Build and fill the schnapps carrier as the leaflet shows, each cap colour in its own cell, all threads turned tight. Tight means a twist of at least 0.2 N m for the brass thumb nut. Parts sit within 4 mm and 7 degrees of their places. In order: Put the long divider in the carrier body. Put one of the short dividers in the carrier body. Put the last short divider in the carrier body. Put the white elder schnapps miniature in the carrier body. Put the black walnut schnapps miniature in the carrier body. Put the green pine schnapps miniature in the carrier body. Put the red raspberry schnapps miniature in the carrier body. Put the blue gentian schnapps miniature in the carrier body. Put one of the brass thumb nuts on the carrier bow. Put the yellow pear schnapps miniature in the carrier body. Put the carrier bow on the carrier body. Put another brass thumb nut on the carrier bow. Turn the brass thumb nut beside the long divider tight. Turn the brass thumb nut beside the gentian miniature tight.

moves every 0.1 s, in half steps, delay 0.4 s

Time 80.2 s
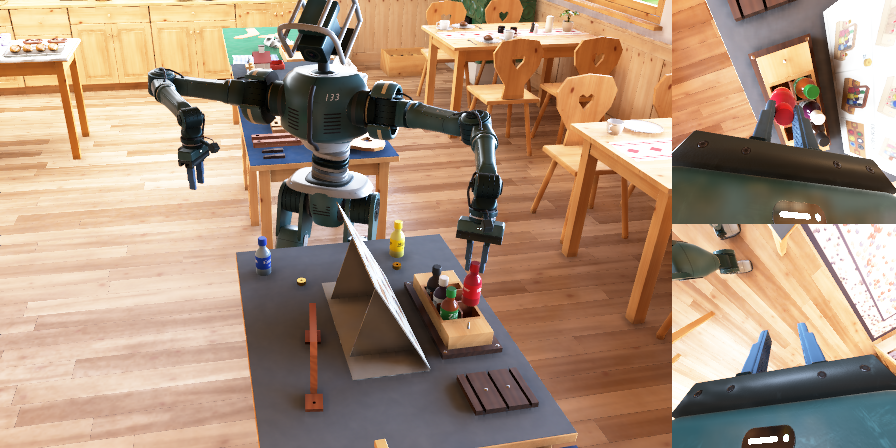C528 R394714706500600500468500405038e359652773 L588718595493598480405500533024e600654680

L498506501
L497512502
L498520501
L501524502
L500526500
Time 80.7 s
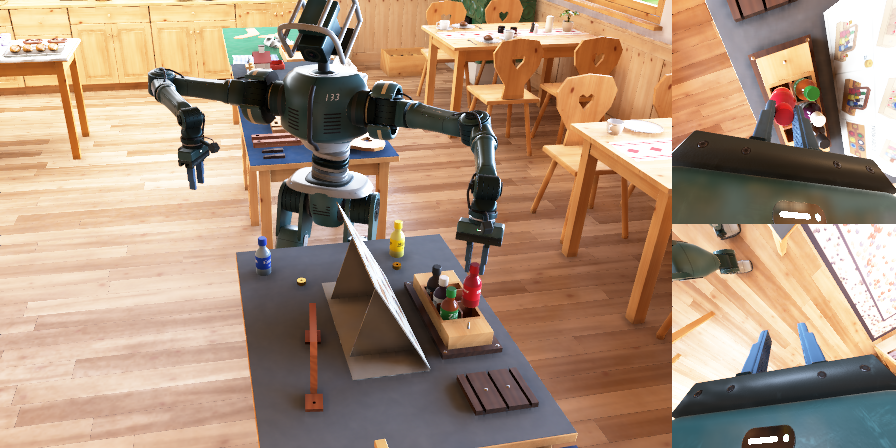C528 R394714706500600500468500405038e359652773 L588719594493598480405500532024e599655680

L500528500
L500532500497500500500
L501534502
L501532502
L500526500
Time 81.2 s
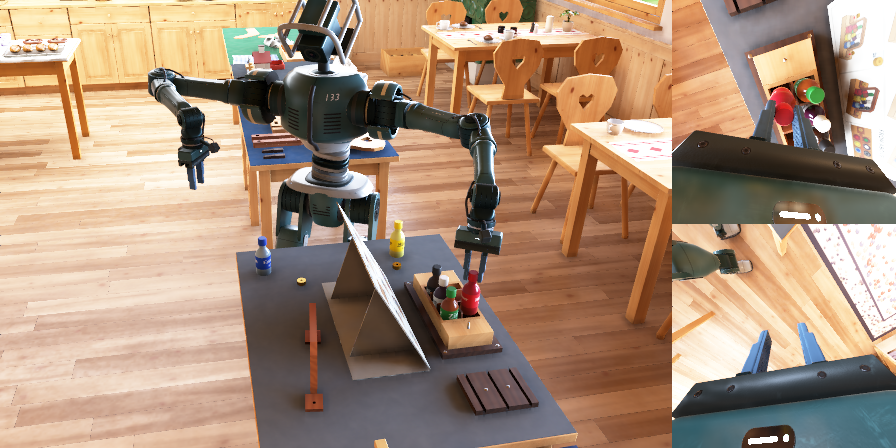C528 R394714706500600500468500405038e359652773 L588726594493598480405500533024e599657679

L500520500
L500516500500500500514
hold
L500502500
hold
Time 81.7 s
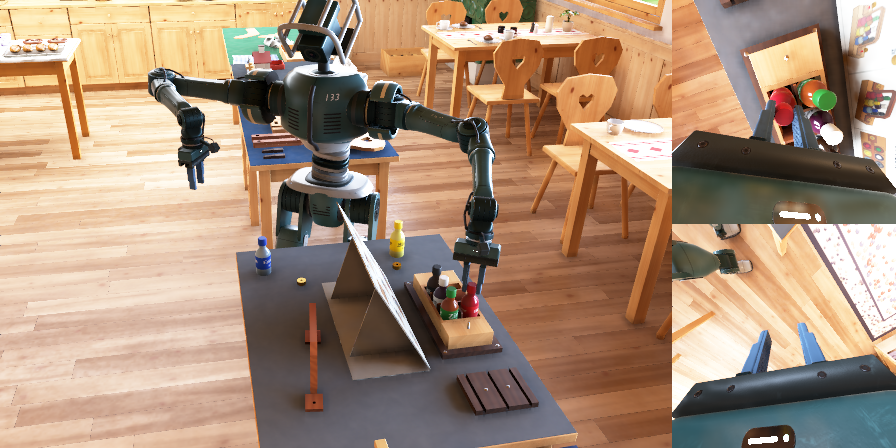C528 R394714706500600500468500405038e359652773 L588735594493598479405500532024e598660678

L500498500
L500478500
L498452501500500500508e506474508
L489422505500502500500e512468513
L474402512503508500500e513466518
L449406525504516499500
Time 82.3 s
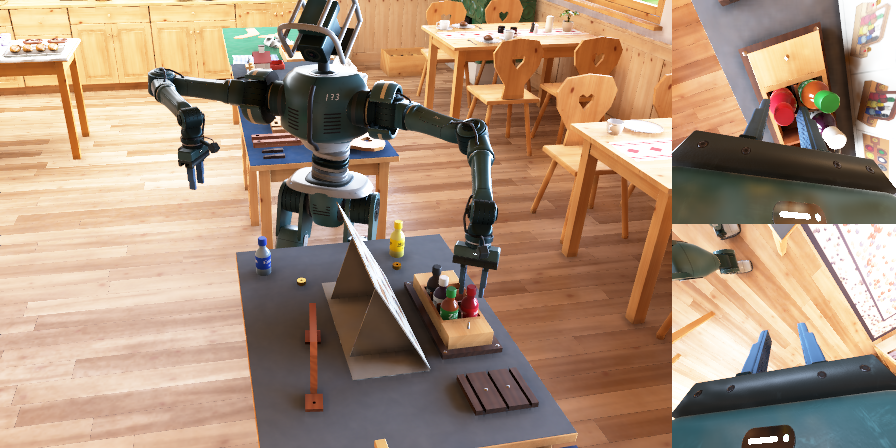C528 R394714706500600500468500405038e359652773 L588736594493598479405500532038e598661678

L424420535503524498500
L411432540503528498500
L404436542506530498500
L403438543506532498500
R500500500 L402440546503532498500e485468493
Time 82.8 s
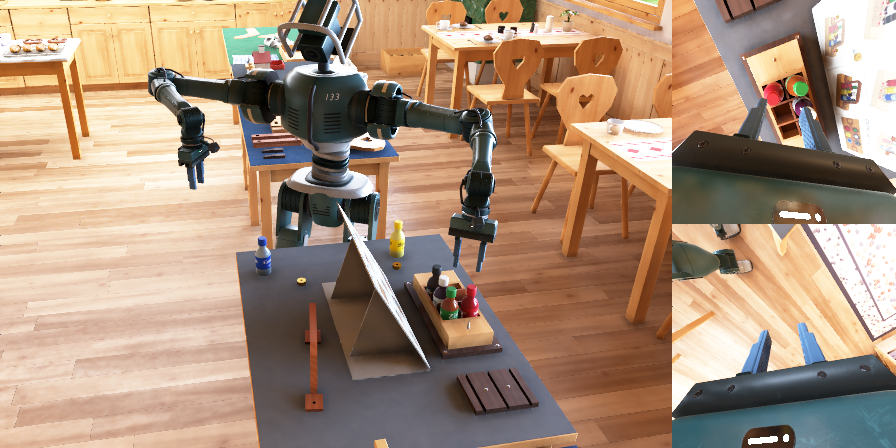C528 R394714706500600500468500405038e359652773 L584718596492598480407500537046e601653681

L401442547503532498500e479466488
L398446547506532498500
L395458546506532498500
L395466549503532498500
L393476550503532498500
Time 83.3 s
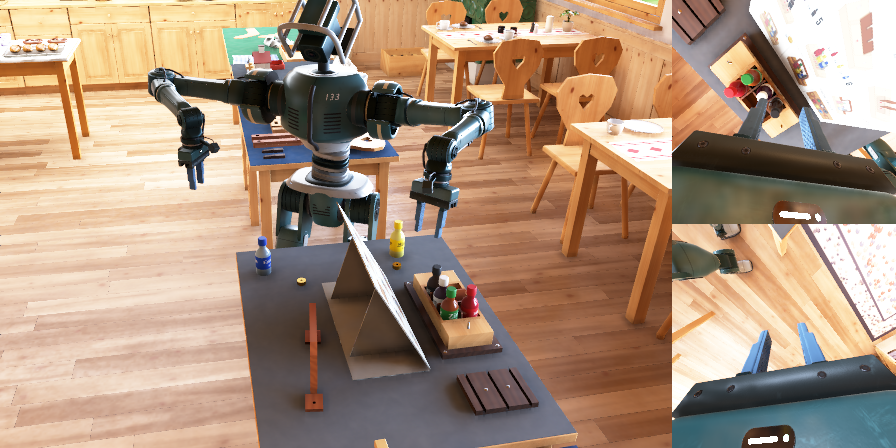C528 R394714706500600500468500405038e359652772 L559699608490598486420501561046e600646682

L392484551503532498500e447470472
L389496551503532498500e442470471
L390504550502532496500
L392516549502532496500
L395526549502532496500
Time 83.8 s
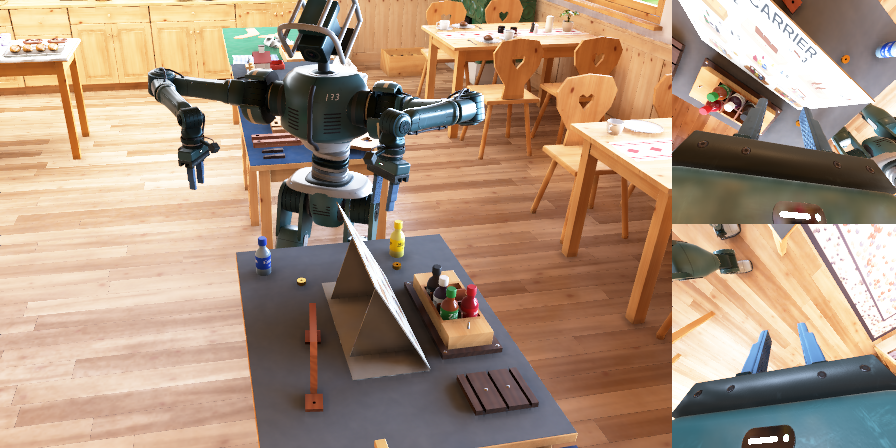C528 R394714706500600500468500405038e359652773 L531687621490599492442501582046e591639676

L398536547502532496500
L400546546500532497500e417502474
L406558544500532497500e415506478
L409566541500530497500
L411568540500530497500
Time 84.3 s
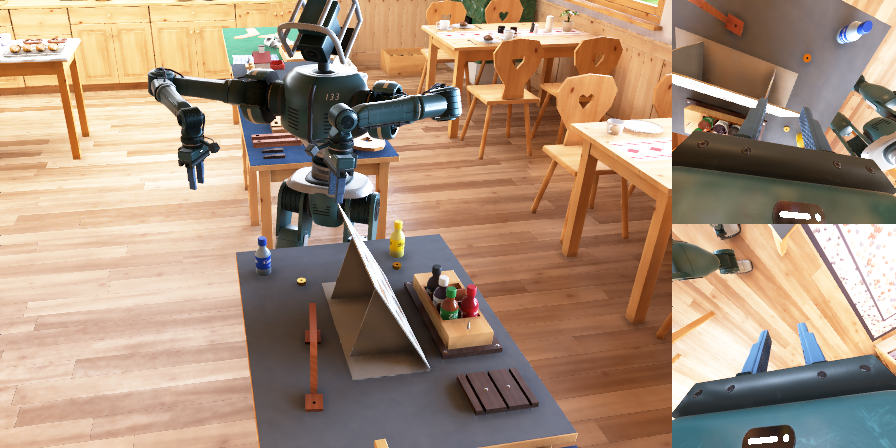C528 R394714706500600500468500405038e359652772 L498689637493600497473501596046e572633667

L412568539499532496500
L412570539498532497500
L415568539499530498500
L424562535500526497500
L437554529499522498500
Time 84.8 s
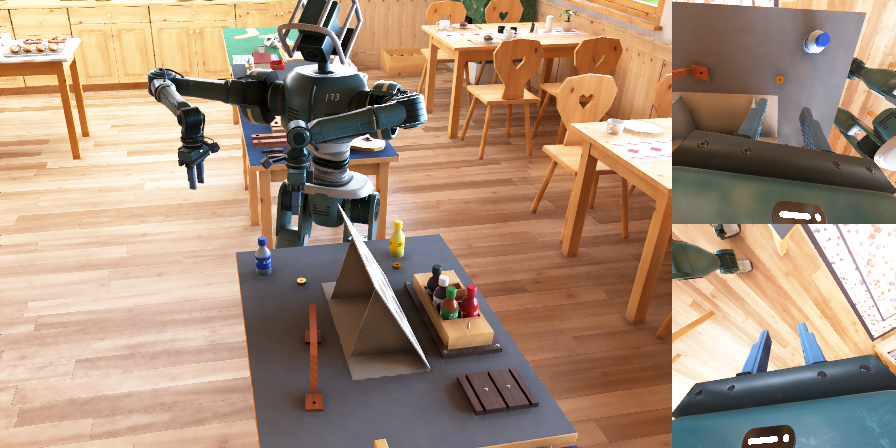C528 R394714706500600500468500405038e359652773 L472705649496600500503500600046e547637661

L461544518499514498500
L483532507500506500500
L496518501
hold
hold
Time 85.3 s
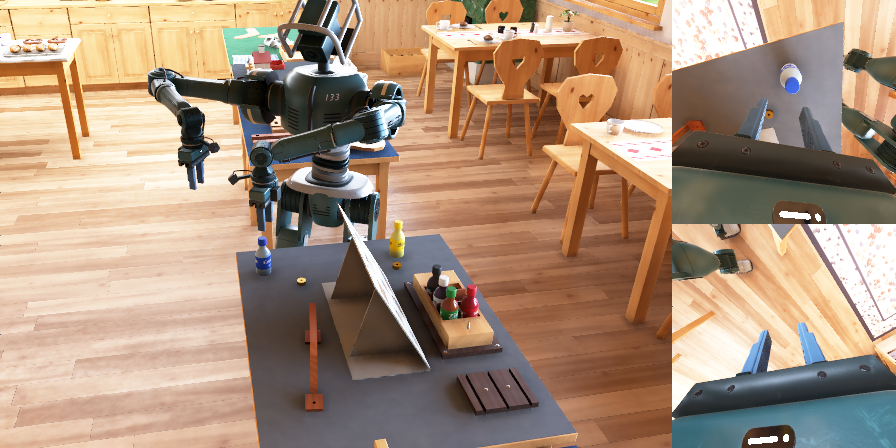C528 R394714706500600500468500405038e359652773 L451721658500600500527500596046e523648661

hold
R524508502500500497507 L499514506
R552516504498500494500 L500532510
R584524506497500492500e501488464 L500542510
R606532510497500490500e505484445 L499540506
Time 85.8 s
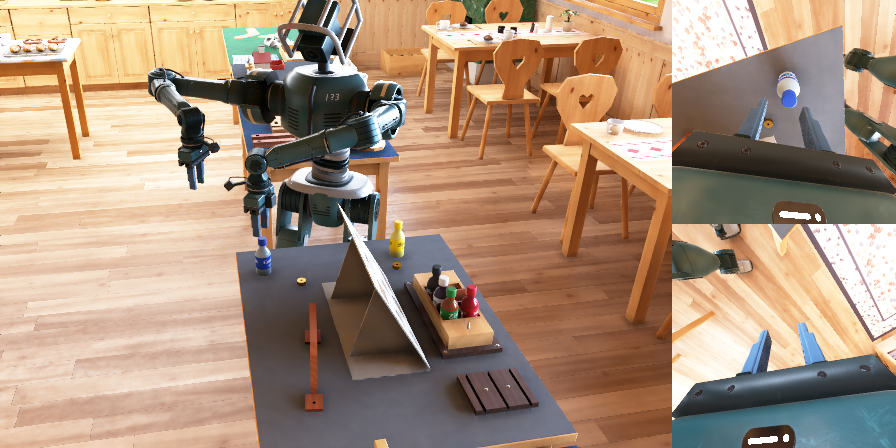C528 R394714706500600500468500405038e359652773 L448727660500600500532500595046e520651661

R619536510496500488500 L501536502
R613534509496500488500 L502528499498500501460
R571520506 L500516500498500501460
R524506502 L500504500500500500460
R503500500 L500500500500500500465
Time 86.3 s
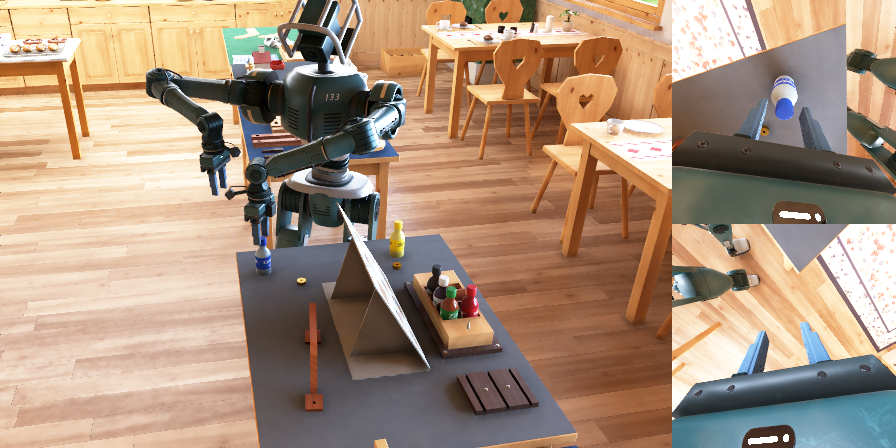C528 R411719708505600498468500405045e360650764 L447735662500600500532500595046e519655661

hold
hold
R509502499500500497500
R550516498498502494500
R596532497496502491500e533502402
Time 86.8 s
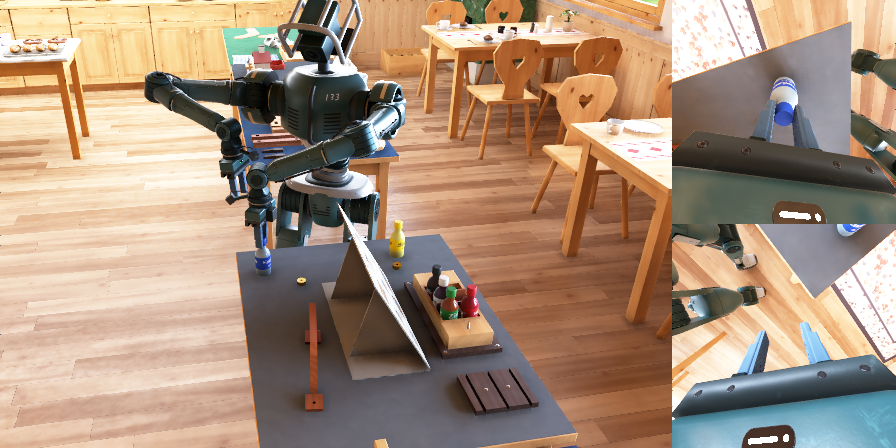C528 R427724709511599496468500405045e362649753 L448739662500600500532500595025e519657661

R617540484496500488500
R614544467497500485500
R603546445495500484500
R592544426493500483500e562542418
R576542408494500485500
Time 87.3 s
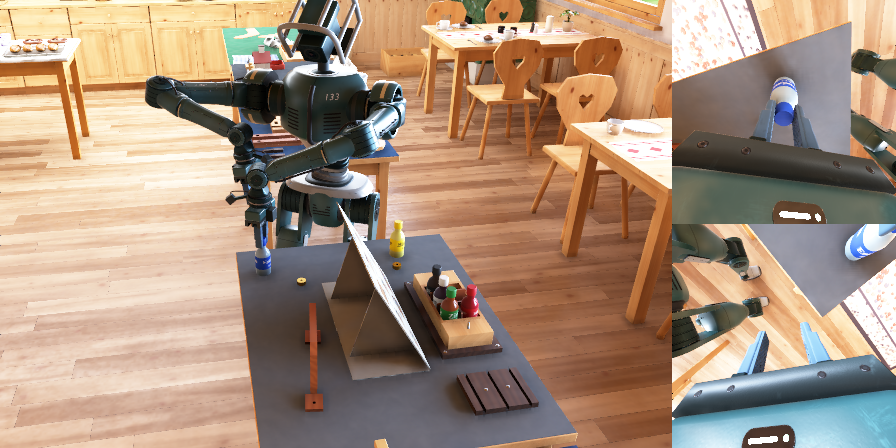C528 R441729708516599494468500405045e365650742 L448739662499600500532500595024e519657661

R560540395494500485500
R543538390494500485500
R522524422496500491500
R501510457
L495500521
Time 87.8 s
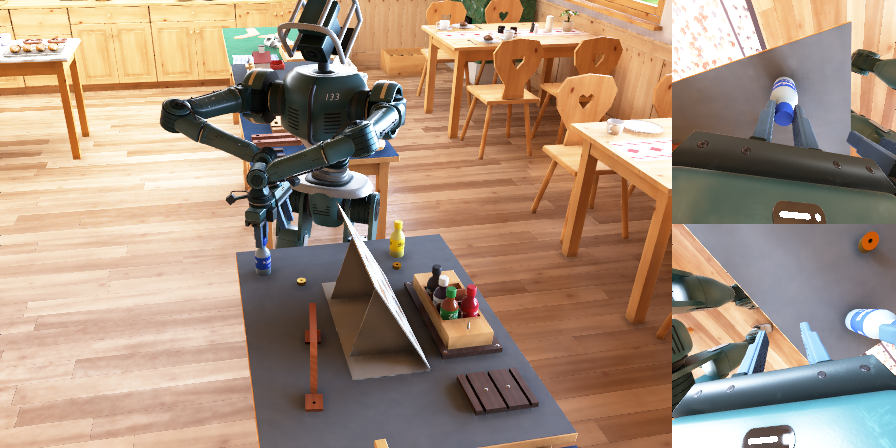C528 R466741689529595491468501405045e382660716 L448739662499600500532500595024e519657661

R493506487
hold
R495506494
R493504510
R489504533
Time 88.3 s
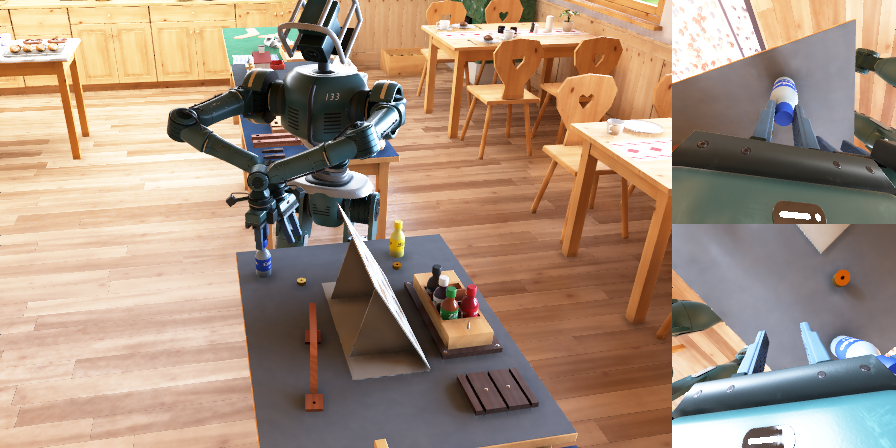C528 R471745677534593483465495406045e387666711 L448739659499600501533499595024e520658661

R484502556e478496518
R478500575e468494528 Le494490502
R466498576e456494542
R451500572e448494555
R430502563e441494575
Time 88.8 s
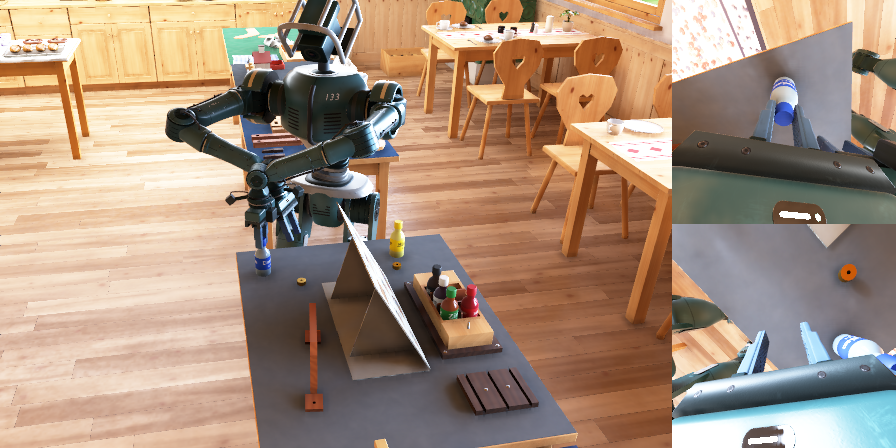C528 R471745680534593484466496406045e386666712 L448739661500600500532500595024e519657661

R415502554e436490593
R418504544e444484593
R431504535e457486583
R450502524500500500500e471488563
R469500515e482492543
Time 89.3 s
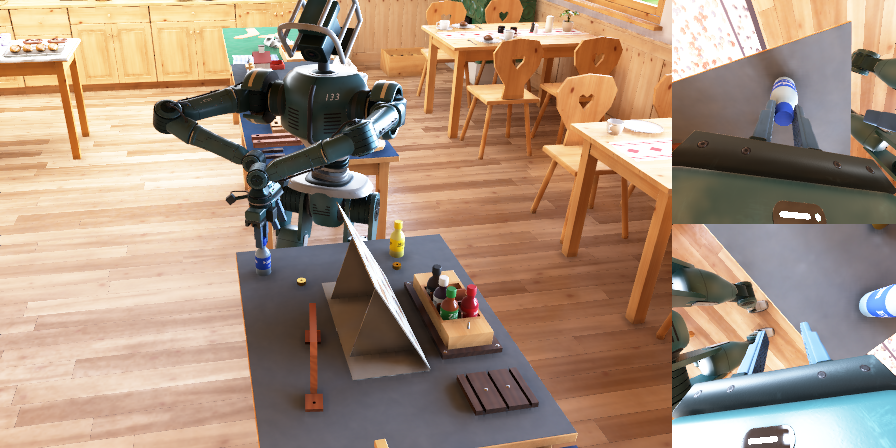C528 R456745701534593488468500405045e373665726 L448739662499600500532500595024e518656662

R485502506
R496500501
R500500500
R500500500
L500498500
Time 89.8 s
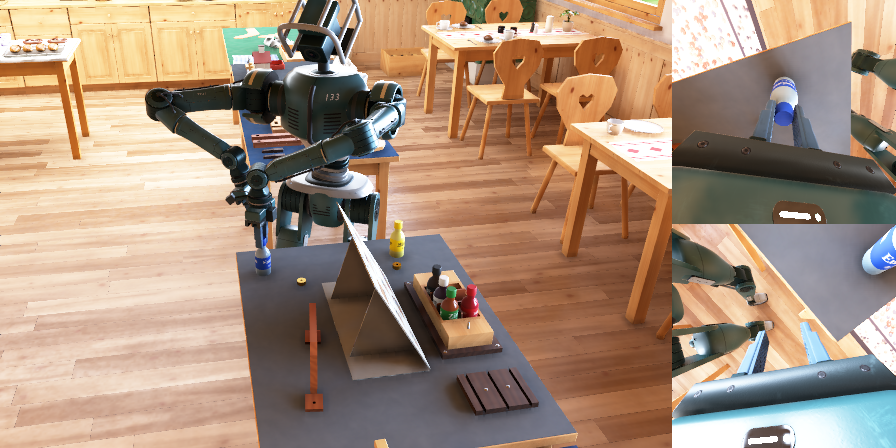C528 R442745709535593488468500405045e363662746 L448739662499600500532500595024e518656662

L500492500
L500482500
L506466505
L519454513
L552458531
L583470553
L600480563502500499500
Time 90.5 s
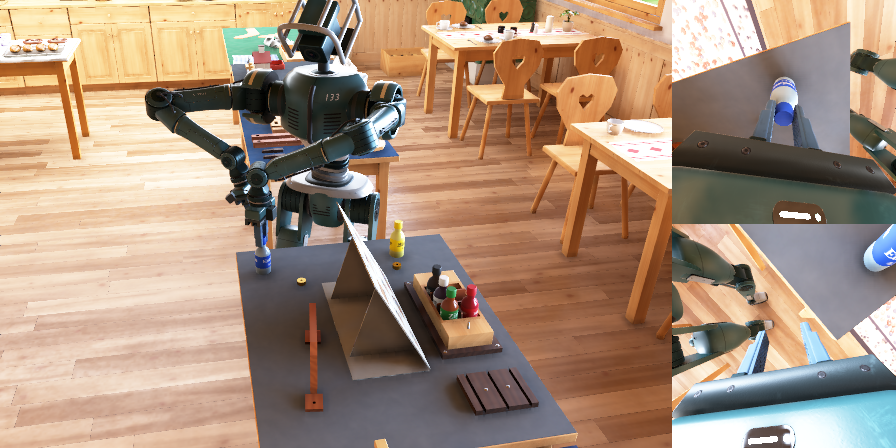C528 R441745708534593488468500405045e362662747 L448737662500600500532500595024e519655662

L607482563
L612482552
L617480539
L621480521e613478517
L624478504e627484529
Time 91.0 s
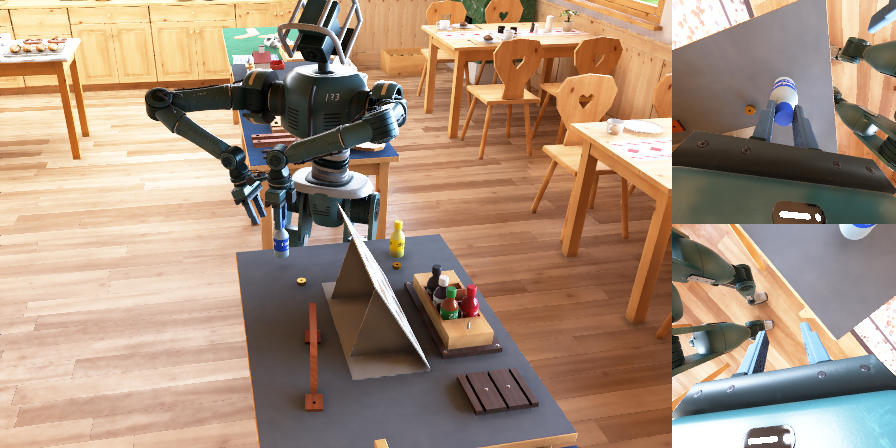C528 R441745708535593488468500405045e363662747 L464728672499600499532501595024e534645659

L622476488e639496542
R502500496 L620478475e643506557
R512504479 L618478469e639518572
R524508458500500497500 L617476467502502499500e635534587
R540510429499500496500 L617478464e625560597
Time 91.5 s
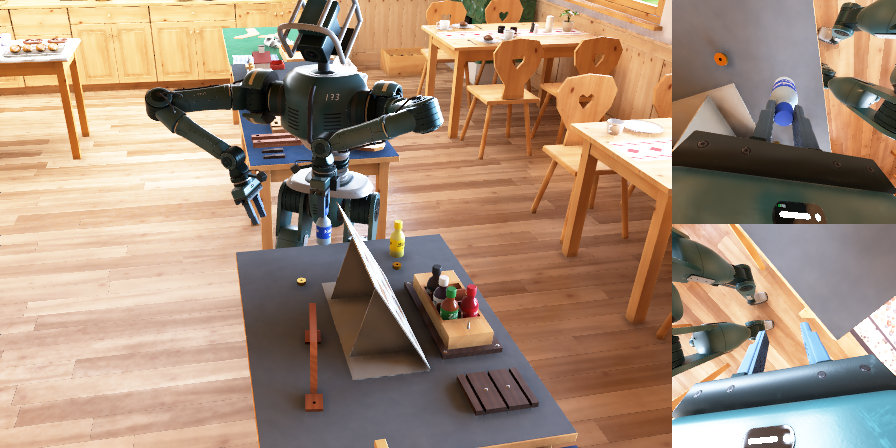C528 R441745708535593488468500405045e362662747 L496723680499600499532501595024e564639663

R554512407499500496500 L619478463
R559514398498500494500 L621478462
R561514394 L618478462
R561514394496500495500 L612478451
R561514394498500494500e570522430 L607478437
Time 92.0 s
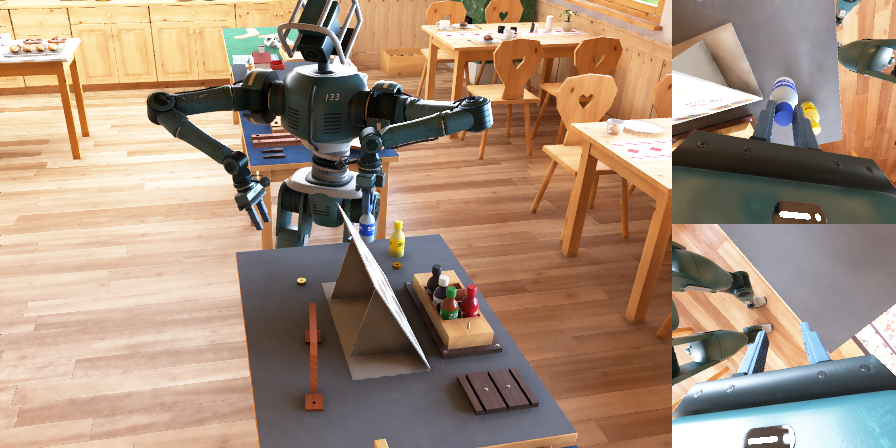C528 R447747699536592488468500405045e367662736 L528716672499600500533500595024e602647684

R560516392498502494500 L597480422
R559514393495502494500 L586480411
R553512402 L575482399
R545512418498500497500 L563484390e479460454
R531512443498500497500 L555494391e470452445
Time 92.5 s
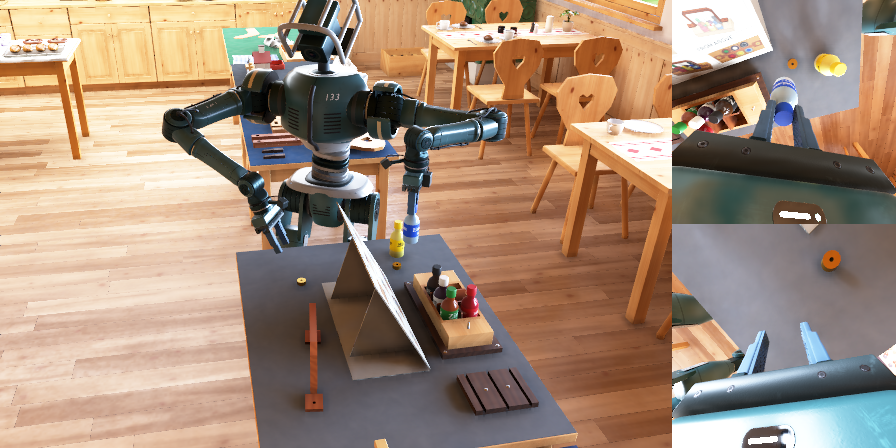C528 R464751670541591487468501405045e384668714 L559710659500600500532500595024e617663707

R515514467 L548508399498500497500e468460446
R504510485 L534536428
L519560462
L510558483
L505540494
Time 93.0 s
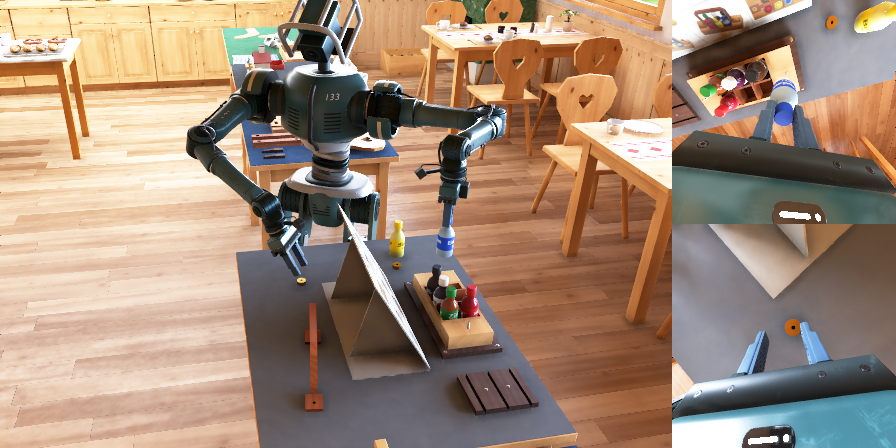C528 R477755647544589486468501405045e403677703 L578706632499600501532499595024e613656699

L502520499
hold
hold
hold
L498502501
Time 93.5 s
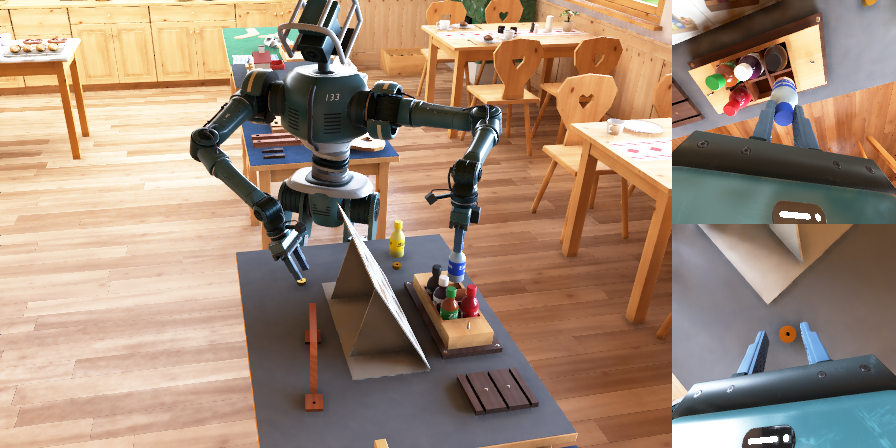C528 R478756645544589485468500405045e405678702 L583718621500600500532500595024e609655692

L497508502500500503500
L498516501
L501524502500500500500
L501528502
L500528500
L500532500
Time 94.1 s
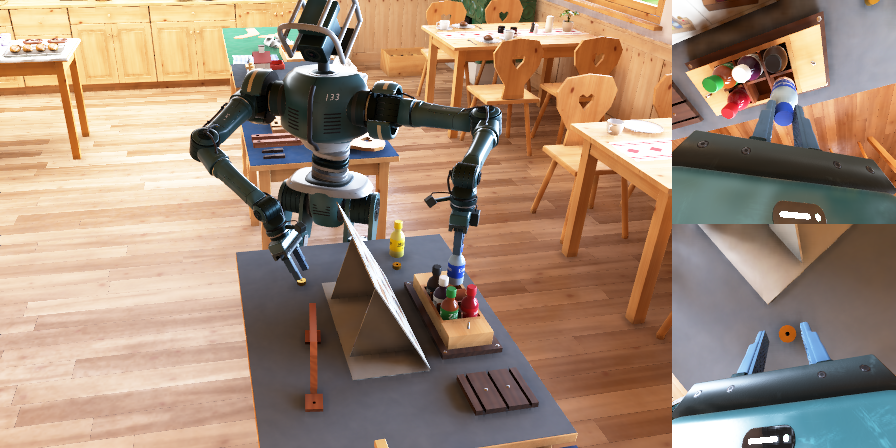C528 R478756645544589485468500405045e404678702 L583720622500600500532500595024e609655692

L500534500e499514496
L500532500
L501526502
L500520500
L500516500500500500514
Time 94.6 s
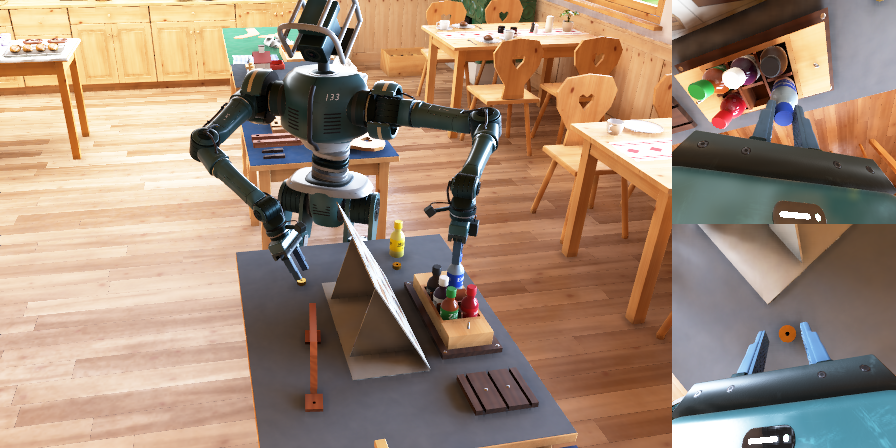C528 R478756645544589485468500405045e404678702 L583728622500600500532500595024e609656691

L500508500
hold
hold
L500496500
L500476500
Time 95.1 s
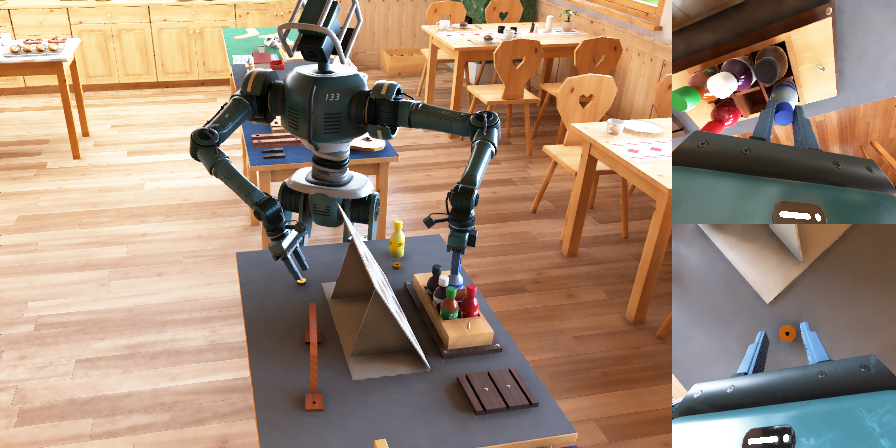C528 R478756645544589485468500405045e405678702 L583736622500600500532501595029e608659690

L500450503
L499426523
L499414550
L502434585
L504462611
